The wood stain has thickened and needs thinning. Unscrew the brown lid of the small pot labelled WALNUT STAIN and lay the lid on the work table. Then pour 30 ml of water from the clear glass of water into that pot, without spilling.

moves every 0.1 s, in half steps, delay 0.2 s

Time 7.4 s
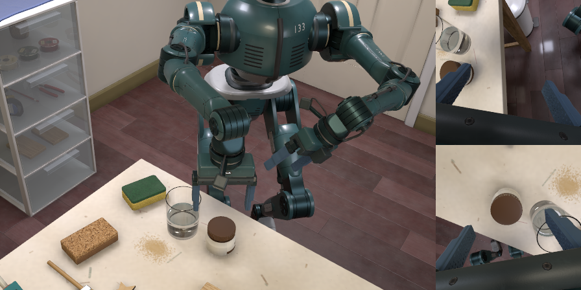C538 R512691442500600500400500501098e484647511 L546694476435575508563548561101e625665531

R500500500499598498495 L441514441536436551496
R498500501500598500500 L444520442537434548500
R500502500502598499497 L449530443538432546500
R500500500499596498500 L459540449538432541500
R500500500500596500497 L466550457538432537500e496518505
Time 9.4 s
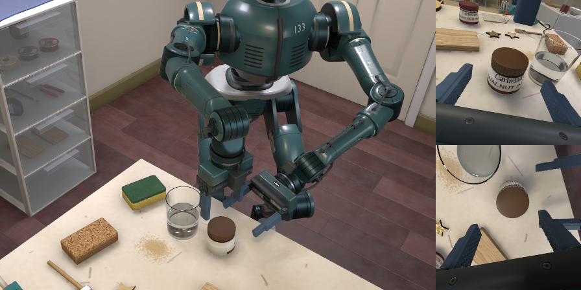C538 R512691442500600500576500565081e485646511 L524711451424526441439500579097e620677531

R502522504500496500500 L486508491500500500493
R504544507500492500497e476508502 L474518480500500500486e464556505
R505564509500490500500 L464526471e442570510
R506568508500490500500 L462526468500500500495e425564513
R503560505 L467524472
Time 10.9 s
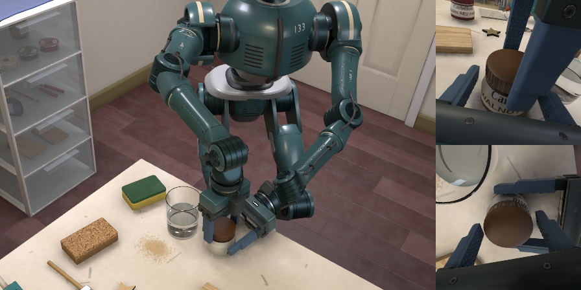C538 R513712444500600500570500571070e479653511 L512719442423526441439500579074e596694535

R500500500500500500490 L500500500500500500490
R500500500500500500490 L500500500500500500490
R500500500500496500490 L500500500500500500490
R500500500500470500500
R500500500500440500500
R501500502500412500500 L501500502
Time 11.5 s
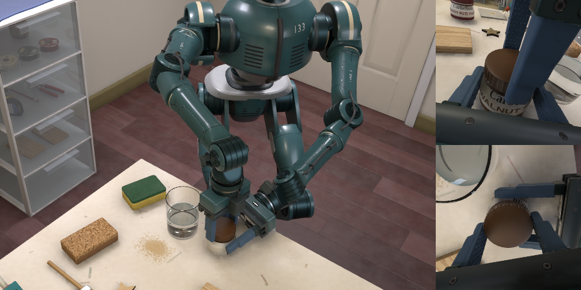C538 R514711444500600500570500572061e479653511 L512719442424526441439500579066e596694535

R501500502500392500500
R501500502501388502500
R500500500501388502500
R500500500500388500500
R498500501498390501500
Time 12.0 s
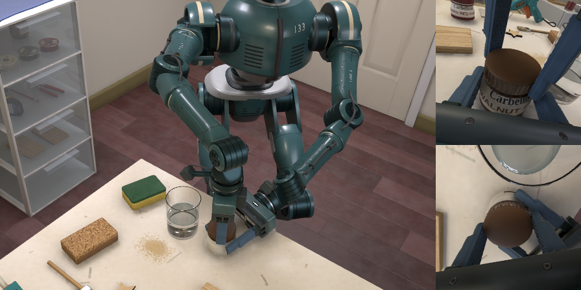C538 R514711444500600500497500600061e479654511 L512719442423526441439500579066e596694535

R500500500498388501500
R500500500501390502500
R499500498501390502500
R500500500498390501500
R500500500498388501500
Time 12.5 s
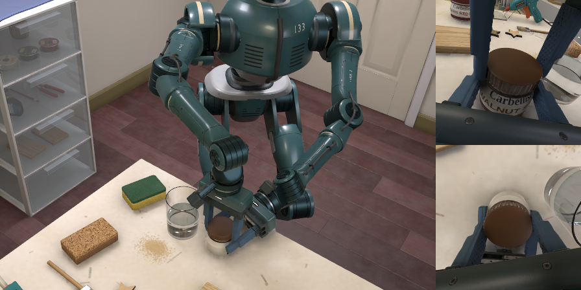C538 R514711444500600500412500547061e479655510 L512719442423526441439500579066e596694535

R500500500500390500500
R499500498500390500500
R500500500500390500500
R500500500498390501500
R500500500498388501500
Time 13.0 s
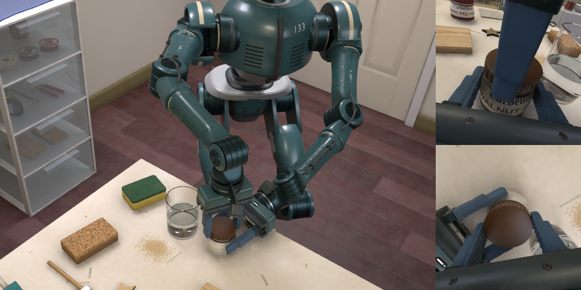C538 R514711444500600500415500448061e478656510 L512719442423526441439500579066e596694535

R500500500500390500500
R500500500500390500500
R500500500500390500500
R500500500500390500500
R500500500500390500500
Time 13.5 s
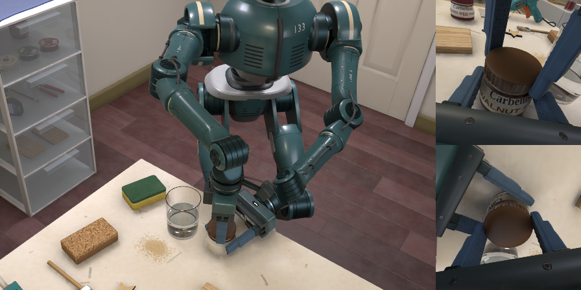C538 R513711444500600500502500400061e478657510 L512719442423526441439500579066e596694535

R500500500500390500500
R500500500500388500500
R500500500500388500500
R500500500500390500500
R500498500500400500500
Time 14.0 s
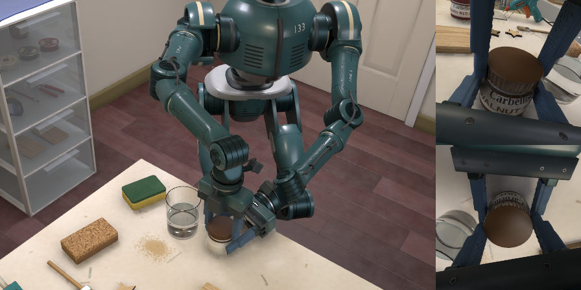C538 R514711444500600500587500451061e478658510 L512719442423526441439500579066e596694535

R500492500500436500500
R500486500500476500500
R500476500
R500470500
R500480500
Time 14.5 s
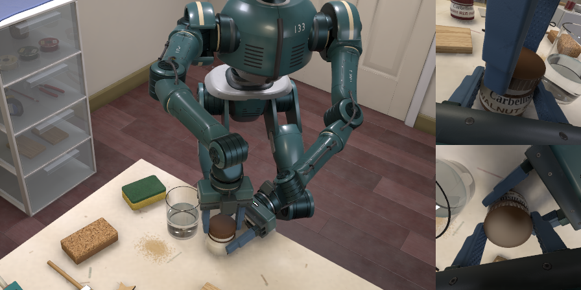C538 R513709444500600500598500520062e478657510 L512719442423526441439500579066e596694535

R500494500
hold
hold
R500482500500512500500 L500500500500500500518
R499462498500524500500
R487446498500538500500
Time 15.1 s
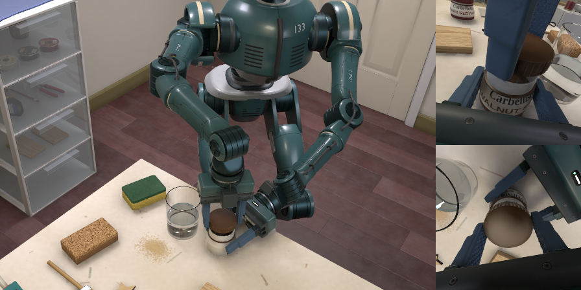C538 R513705444500600500598500520062e478656510 L512719442423526441439500579066e596694535

R474444498500550500500 L501500502500500500520
R446462497500552500500e477474508 L505498504
R423484496500552500500 L513494507498500501513
R407496495500554500500 L524490515
R407500495500554500500 L535486527500500500504
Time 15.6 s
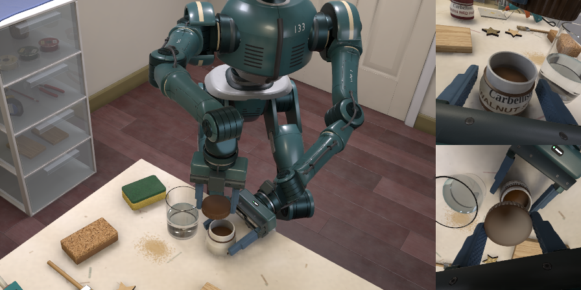C538 R507693444500600500598500483061e477649512 L512719442423526441439500579085e597693535

R405500496500554500500 L548480538
R405502496500552500500 L554476546
R412510497501552502500 L560472549e589402493
R424524498501554502500 L565468549e579408503
R451556497500550500500 L567466548
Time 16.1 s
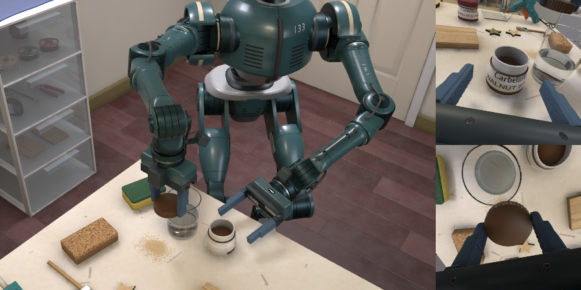C538 R482693442501600500577499436061e465649515 L523715450424525441439500579094e618682532

R478586498498542501500 L559464548500502500503
R496598500500526500500 L548470538
R500594500 L535476527
R500576500 L516486514
R500552500
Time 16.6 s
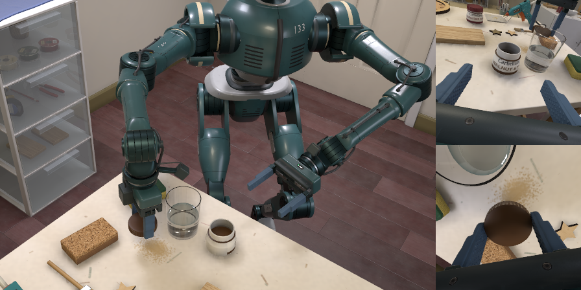C538 R470710442500600500545500411061e459657516 L539706463423526441439500579097e637663536

R500532500498500501500
R500520500498500501519
R500508500500500500500
L500500500
hold
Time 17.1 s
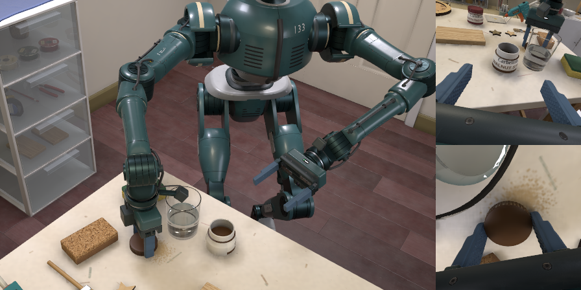C538 R470723442500600499544500410062e459663516 L541704465423525441439500579097e640661537

hold
hold
R500490500
R500476500500500500505
R502456499
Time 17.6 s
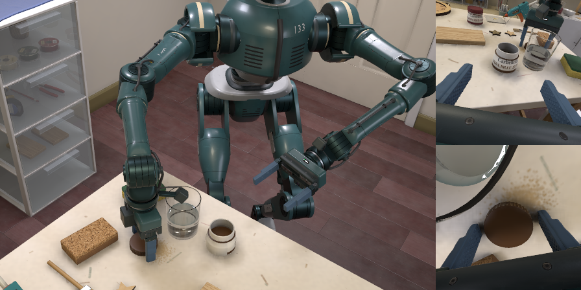C538 R470724442500600500544500410080e459664516 L541704465423525441439500579097e640661537

R502436499498500496505
R505418497489494483500
R509408495477490465506
R517400493466488441500
R524398498461490423503
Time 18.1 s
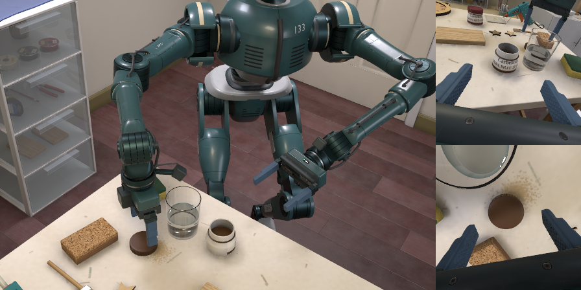C538 R471707441509599494547491412094e456658517 L541704465423525441439500579097e640661537

R535404520463498413500e404524576
R544414544470508410500
R550436564482518412500
R552454576494528412503
R552464581503540417500
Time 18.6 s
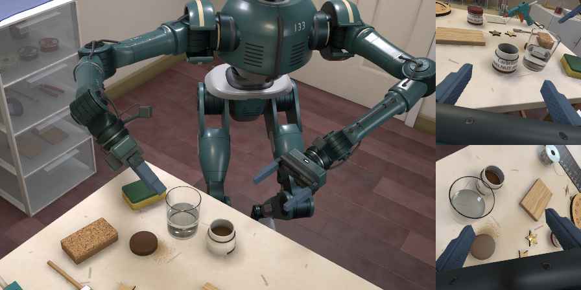C538 R480682447571562466519437425099e432661536 L541704465423525441439500579097e640661537

R546470578511550424500
R538488571520558435500
R532504564525562446500e479482579
R522532545530566454500
R507564521534568462500
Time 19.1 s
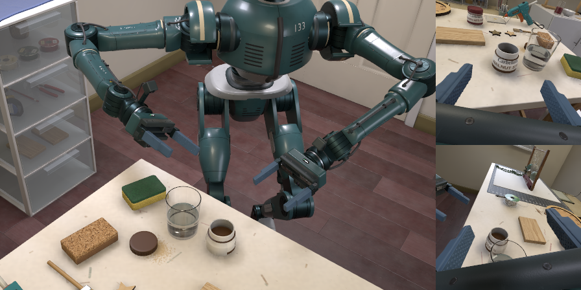C538 R492675468573512433444455431102e415663567 L541704465423525441439500579097e640661537

R495582503536570470500
R487598493542574477500e519536422
R484598491544568485500
R486580494538554495500
R489554497528536501500
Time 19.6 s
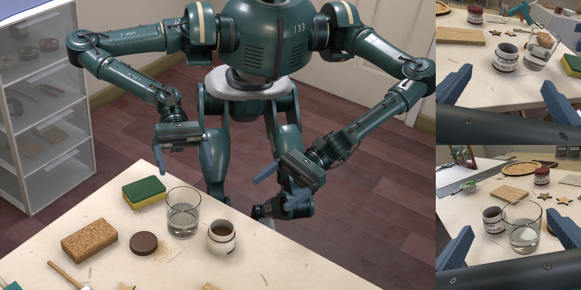C538 R493695471523527406403497476102e416667564 L541704465423525441439500579097e640661537

R494522497514516501500
R497506499
hold
hold
R501512481500500500496
R503526462500500500488
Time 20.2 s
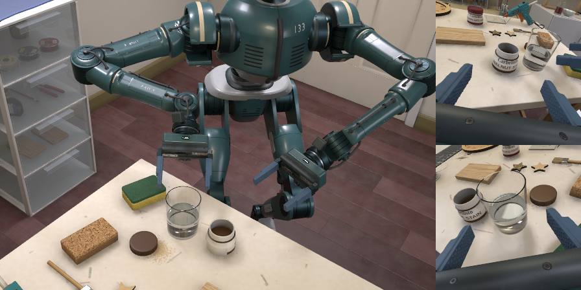C538 R491704470503543410400500497102e422673551 L541704465423525441439500579097e640661537

R504538444
R504542435498500501497
R503540442
R502530458
R503518471
